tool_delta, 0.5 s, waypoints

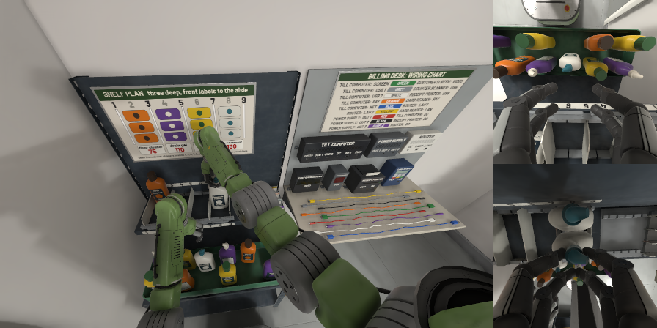R -142 571 529, 0 100 7, 100 -1 10, 21, tips 18 -19 146, 18 18 146, -18 6 147, -18 -5 147. L -244 704 334, -1 99 10, -99 0 -11, 52, tips 18 34 146, 18 -34 147, -18 -35 146, -18 35 147. Base. Camera 1696, 0 65 76, 100 0 0

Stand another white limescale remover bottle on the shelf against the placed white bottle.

R500500502500500500517t500489500i500510500m500513499r500487499 L499500500500499499501t500500500i500500500m500500500r500500500 B500501500
